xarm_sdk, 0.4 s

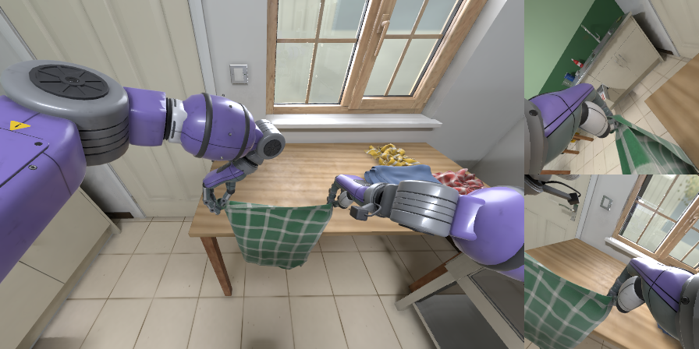R 464 -186 1006, 22 18 -96, 97 3 23, 0, tips 6 50 119, 18 46 123, 4 58 127, -13 48 122. L 461 115 1002, -26 9 -96, 1 -100 -10, 0, tips 20 -47 121, 16 -56 125, 4 -49 123, -12 -49 122. Base. Head 0 40. Camera 149 0 1373, 77 0 -64, 0 -100 0
right.set_servo_cartesian([463.6, -186.2, 1006.3, 166.5, -9.8, 94.4])
right.set_gripper_position(0)
right.move_thumb(6.2, 49.6, 119.5)
right.move_index(18.1, 46.1, 122.8)
right.move_middle(4.4, 57.7, 126.6)
right.move_ring(-12.9, 48.3, 121.7)
left.set_servo_cartesian([461.4, 114.9, 1002.1, -174.2, 14.9, 2.1])
left.set_gripper_position(0)
left.move_thumb(19.6, -47.1, 121.3)
left.move_index(16.1, -56.3, 125.4)
left.move_middle(4.0, -49.0, 122.7)
left.move_ring(-12.3, -48.9, 121.8)
base.move(0.0, 0.0, 0.0)
head.move(0.1, 40.0)

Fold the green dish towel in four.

right.set_servo_cartesian([459.0, -134.0, 1005.1, 166.7, -9.8, 94.4])
right.move_thumb(17.9, 66.2, 111.6)
right.move_index(19.1, 36.3, 118.0)
right.move_middle(4.7, 47.1, 121.4)
right.move_ring(-12.9, 48.2, 121.7)
left.set_servo_cartesian([457.4, 168.5, 1003.0, -173.8, 15.3, 2.9])
left.move_thumb(18.3, -65.5, 111.3)
left.move_index(20.0, -38.1, 117.4)
left.move_middle(4.1, -47.0, 121.0)
left.move_ring(-12.2, -48.8, 121.8)
base.move(-0.1, 0.0, 0.0)
head.move(0.1, 39.9)
